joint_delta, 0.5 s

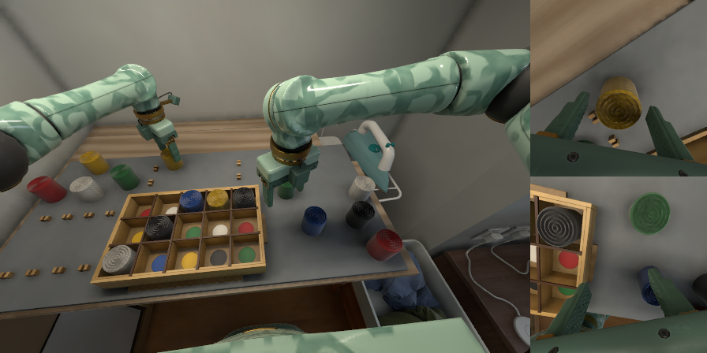R joints 105 27 -100 115 125 -98 92, 385 -73 132, 0 0 -100, 42 -91 0, 72. L joints 90 26 -91 53 119 -102 14, 615 251 73, 0 1 -100, -71 -71 -1, 72. Torso joints 369. Base. Camera 133 -7 492, 64 -6 -76, -9 -100 0

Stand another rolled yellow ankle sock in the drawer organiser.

L499499500497500500498458 B500500500
